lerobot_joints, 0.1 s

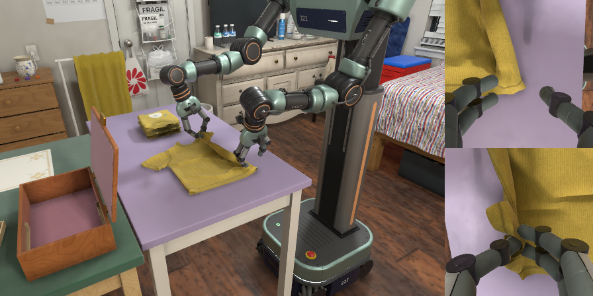R joints 40 -9 48 4 -106 9, 537 -120 78, -32 15 -93, 94 0 -33, 0, tips 0 -5 141, 12 6 145, -12 7 145. L joints 16 -8 82 14 -109 8, 461 102 62, -20 -34 -92, -98 0 21, 47, tips 0 33 145, 12 -31 147, -12 -32 147. Torso joints 790. Base. Camera 969 847 563, -42 -78 -46, -87 49 -3
{"right_j1.pos": 40.1, "right_j2.pos": -8.6, "right_j3.pos": 48.3, "right_j4.pos": 4.4, "right_j5.pos": -106.4, "right_j6.pos": 8.8, "right_grip.pos": 0, "right_thumb_x.pos": 0.0, "right_thumb_y.pos": -5.1, "right_thumb_z.pos": 141.5, "right_index_x.pos": 11.5, "right_index_y.pos": 6.3, "right_index_z.pos": 144.6, "right_middle_x.pos": -11.5, "right_middle_y.pos": 6.8, "right_middle_z.pos": 144.9, "left_j1.pos": 16.4, "left_j2.pos": -8.1, "left_j3.pos": 81.8, "left_j4.pos": 13.5, "left_j5.pos": -108.6, "left_j6.pos": 8.1, "left_grip.pos": 37, "left_thumb_x.pos": 0.0, "left_thumb_y.pos": 32.6, "left_thumb_z.pos": 145.4, "left_index_x.pos": 11.5, "left_index_y.pos": -31.3, "left_index_z.pos": 146.9, "left_middle_x.pos": -11.5, "left_middle_y.pos": -31.5, "left_middle_z.pos": 147.0, "t1.pos": 789.8, "forward.pos": 0.0, "left.pos": 0.0, "turn_left.pos": 0.0}

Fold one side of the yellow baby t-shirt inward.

{"right_j1.pos": 40.5, "right_j2.pos": -8.5, "right_j3.pos": 47.4, "right_j4.pos": 4.5, "right_j5.pos": -105.9, "right_j6.pos": 8.8, "right_grip.pos": 0, "right_thumb_x.pos": 0.0, "right_thumb_y.pos": 12.2, "right_thumb_z.pos": 131.3, "right_index_x.pos": 11.5, "right_index_y.pos": -8.9, "right_index_z.pos": 137.3, "right_middle_x.pos": -11.5, "right_middle_y.pos": -9.8, "right_middle_z.pos": 136.6, "left_j1.pos": 16.4, "left_j2.pos": -8.1, "left_j3.pos": 81.7, "left_j4.pos": 13.5, "left_j5.pos": -108.6, "left_j6.pos": 8.1, "left_grip.pos": 37, "left_thumb_x.pos": 0.0, "left_thumb_y.pos": 32.7, "left_thumb_z.pos": 145.4, "left_index_x.pos": 11.5, "left_index_y.pos": -31.5, "left_index_z.pos": 146.8, "left_middle_x.pos": -11.5, "left_middle_y.pos": -31.7, "left_middle_z.pos": 147.0, "t1.pos": 789.8, "forward.pos": -0.1, "left.pos": 0.0, "turn_left.pos": 0.0}
